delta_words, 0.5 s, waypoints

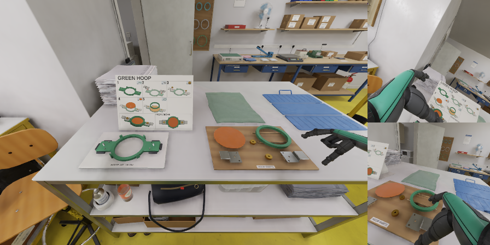R 514 393 337, -50 85 15, 0 -18 98, 96, tips 15 -12 123, 23 106 124, 6 106 125, -10 40 66, -21 39 60. L -460 123 262, 68 31 67, 64 20 -74, 96, tips 15 12 123, 24 -105 124, 6 -106 125, -10 -41 66, -21 -39 60. Base. Head 0 38. Camera 497, 0 62 79, 100 0 0

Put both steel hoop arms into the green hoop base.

R right 0t500500500i499500500m499500500r500500500l501500500 L right 124 down 67 away 126 tipnear 13 cw 9 tipright 4t500500500i500500500m500500500r500500500l500500500
